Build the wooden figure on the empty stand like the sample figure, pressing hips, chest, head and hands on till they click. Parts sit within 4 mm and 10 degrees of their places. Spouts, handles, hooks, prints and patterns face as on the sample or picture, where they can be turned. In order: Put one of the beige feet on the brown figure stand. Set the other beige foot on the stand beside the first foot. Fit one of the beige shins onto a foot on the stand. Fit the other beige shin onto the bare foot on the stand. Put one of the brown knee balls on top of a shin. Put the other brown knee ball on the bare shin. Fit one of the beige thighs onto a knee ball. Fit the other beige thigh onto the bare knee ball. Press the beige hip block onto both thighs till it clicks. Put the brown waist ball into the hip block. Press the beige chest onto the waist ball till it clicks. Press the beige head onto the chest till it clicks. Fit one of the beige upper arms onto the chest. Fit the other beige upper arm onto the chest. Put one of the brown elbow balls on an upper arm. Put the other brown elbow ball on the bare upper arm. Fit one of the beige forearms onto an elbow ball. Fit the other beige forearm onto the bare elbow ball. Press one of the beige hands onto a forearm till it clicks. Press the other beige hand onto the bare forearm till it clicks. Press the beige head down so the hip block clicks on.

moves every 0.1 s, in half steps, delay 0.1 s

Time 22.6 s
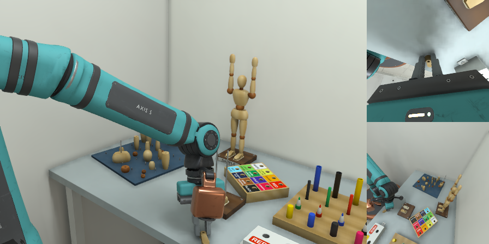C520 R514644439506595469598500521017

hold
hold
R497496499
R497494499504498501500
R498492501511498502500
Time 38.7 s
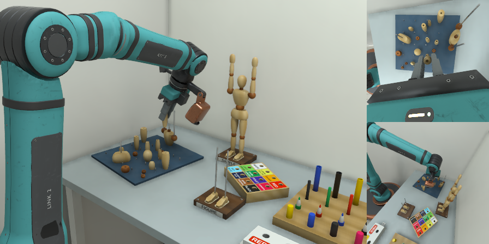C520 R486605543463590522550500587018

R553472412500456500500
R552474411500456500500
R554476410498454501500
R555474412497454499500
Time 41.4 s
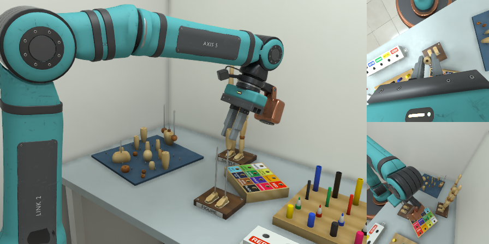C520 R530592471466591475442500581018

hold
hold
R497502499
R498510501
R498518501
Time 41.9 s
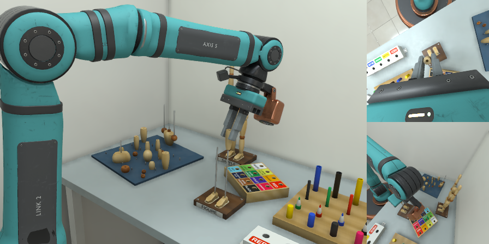C520 R530593471466591475442500581018

R498526501
R497544499
R497564499
R497580499
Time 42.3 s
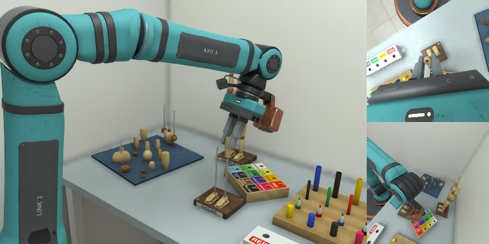C520 R530600471466591475442500581018

R497586499
R497588499
R497584499
R498576501
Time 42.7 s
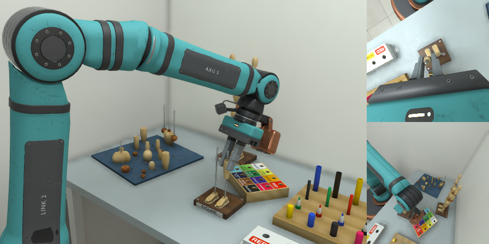C520 R530616471465590475442500581018

R498564501
R498546501
R499526498
R497512499
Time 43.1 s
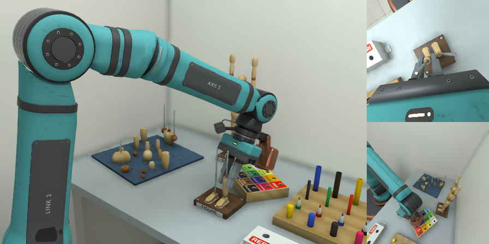C520 R530628471466590475442500581018

hold
hold
hold
R499496498500500500514
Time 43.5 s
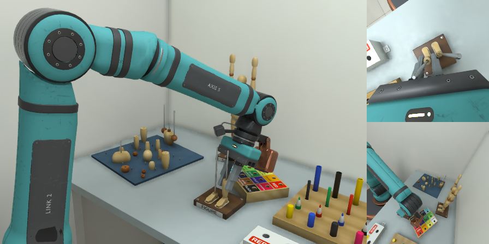C520 R530629471466591475442500581018

hold
hold
R498498501
R498496501
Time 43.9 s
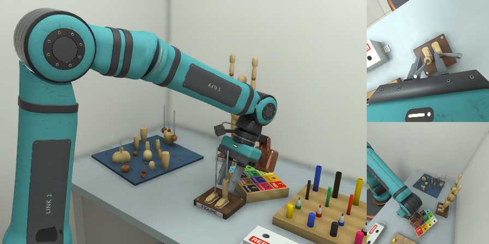C520 R530629471466591475442500581032

R498482501
R497462499
R497430499
R497404499
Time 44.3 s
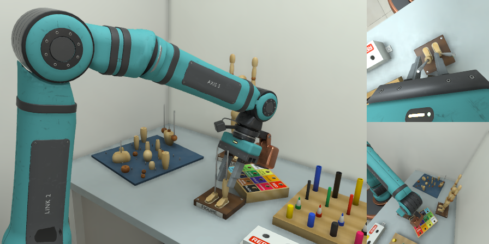C520 R530625471465591475442500581032

R497388499
R497388499
R498406501
R495430504500500500500
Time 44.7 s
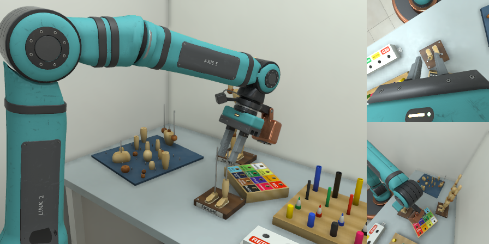C520 R530605471466591475442500581032

R480460522502498499500
R463480542503498497500
R443496568507494489500
R430506585513490483500
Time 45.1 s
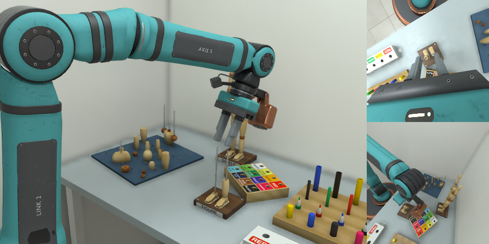C520 R526598476468592476441500581032

R420512595520486477500
R421518596525484473500
R419520599526482472500
R421522598529482473500
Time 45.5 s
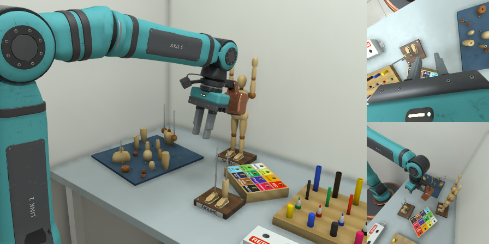C520 R512601494484598485433501575032

R421524598529482473500
R421524598532482475500
R419522599532482475500
R419522599532482476500
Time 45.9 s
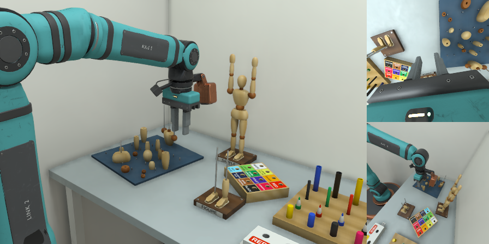C520 R497605513502600502425500566032

R422522600532482476500
R421524598533482478500
R421524598533482480500
R419524599535482480500
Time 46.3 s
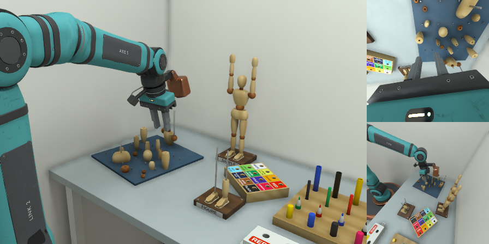C520 R483610532516596522418501557032

R419526599536482482500
R421528596534482482500
R425532591529484486500
R431534584522488490500
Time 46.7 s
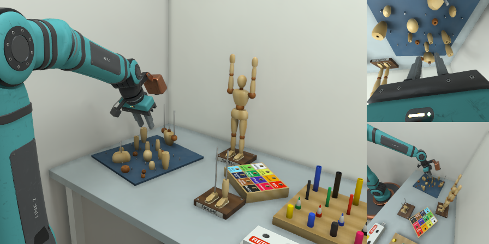C520 R468615551524587544412501547032

R449538562513494496500
R469538538
R486530515
R495520504
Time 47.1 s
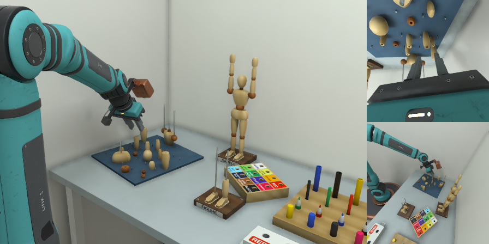C520 R459623562525582551410500544032

R499510498502498499500
hold
hold
hold
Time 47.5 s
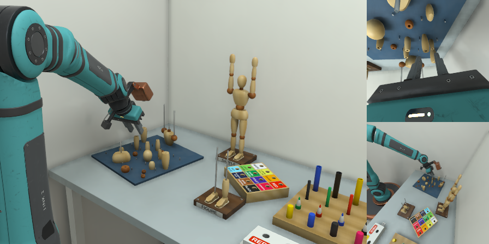C520 R459625562525582552410500543032

hold
hold
R501498497
R503498497
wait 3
R499512496
R499526496
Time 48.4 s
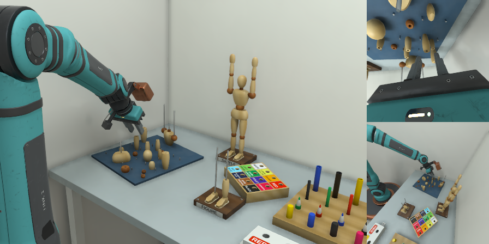C520 R459625562525582552410500543032

R499538496
R499540498
R499532498
R499518498
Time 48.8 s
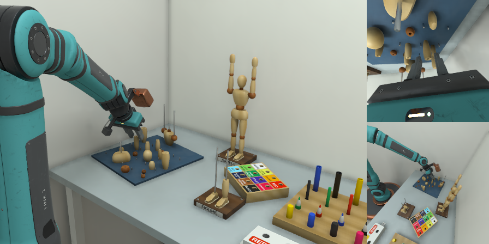C520 R459632562525582552410500543032

R501506497
R501502497
hold
hold
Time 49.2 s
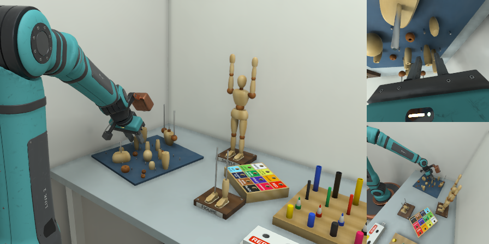C520 R459634562525582552410500543032

hold
R499496498500500500468
hold
hold
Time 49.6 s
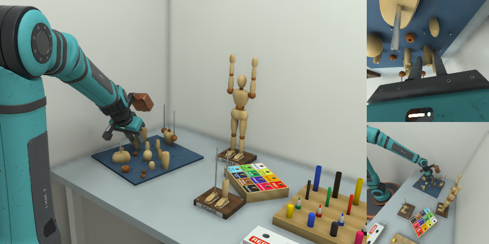C520 R459635562525582552410500543018

hold
R499494498
R499482498
R501462496
R508440487501502502500
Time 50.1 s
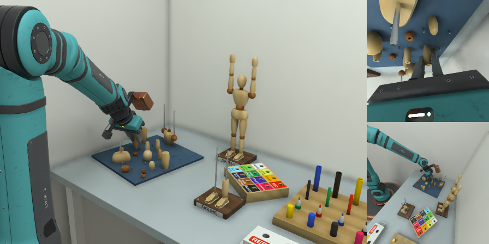C520 R459633562525582552410500543018

R517424475
R535418454502504499500
R553420431502506499500
R566430414500508500500
